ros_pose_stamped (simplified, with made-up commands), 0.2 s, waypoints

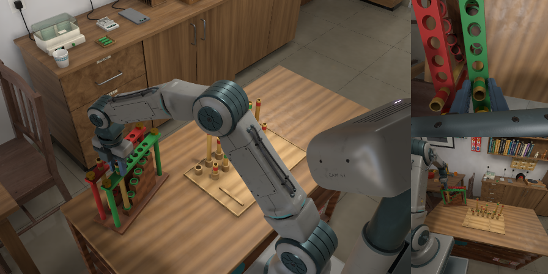R 626 116 236, 0 0 -100, -97 -25 0, 26. Base. Camera -96 516 1119, 49 -53 -69, -74 -68 0
pose: {position: {x: 0.6256, y: 0.1155, z: 0.2365}, orientation: {x: 0.790, y: -0.613, z: 0.001, w: 0.001}}
gripper: {position: 0.0265}
base: {forward: 0.0000, left: 0.0000, turn_left: 0.000}

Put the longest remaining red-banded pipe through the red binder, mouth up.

pose: {position: {x: 0.6253, y: 0.1152, z: 0.2401}, orientation: {x: 0.790, y: -0.613, z: 0.000, w: 0.001}}
